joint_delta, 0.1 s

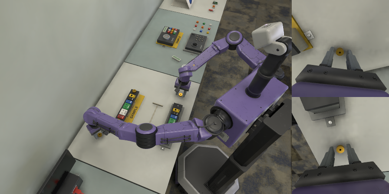R joints 101 11 65 98 77 78 -59, 426 24 23, 0 0 -100, 87 50 0, 40. L joints 103 66 50 56 87 84 140, 511 613 24, 0 0 -100, 1 100 0, 40. Torso joints 746. Base. Camera -108 768 1178, 46 -38 -80, -63 -78 1

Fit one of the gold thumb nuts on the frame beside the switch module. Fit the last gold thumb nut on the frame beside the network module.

R496498498498497495503500 L495500501499504493501500 B500500500
